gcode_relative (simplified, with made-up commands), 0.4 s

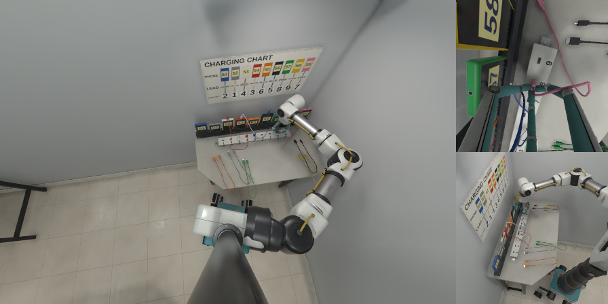R 639 -209 57, -2 5 -100, -100 -7 2, 0, tips 0 -7 199, 3 8 199, -4 1 197. Base. Camera 36 6 1081, 35 7 -93, 20 -98 0

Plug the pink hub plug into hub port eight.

G91 G1 X2.0 Y-0.3 Z-0.8 A0.3 B0.1 C-3.7 S21.8
M100 (thumb) 0.0 5.5 -3.2
M100 (index) -6.6 -3.1 -4.3
M100 (middle) 6.9 -3.7 -4.0
